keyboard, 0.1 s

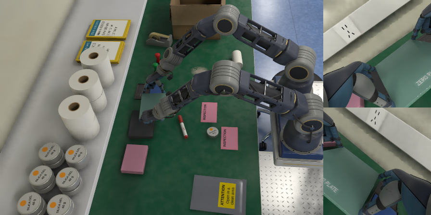R -172 1288 1199, -3 96 -28, -100 -1 7, 61, tips 13 -11 103, 14 89 104, 5 36 62, -9 33 56. L -183 1289 1027, 0 96 28, 100 1 -4, 61, tips 12 11 103, 14 -89 104, 5 -37 63, -9 -33 56. Camera 1370, -8 76 65, 99 10 0

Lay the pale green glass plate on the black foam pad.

R> a12 f5 s11 x3 L> a13 f5 s11 e1 x15 index -1 0 0
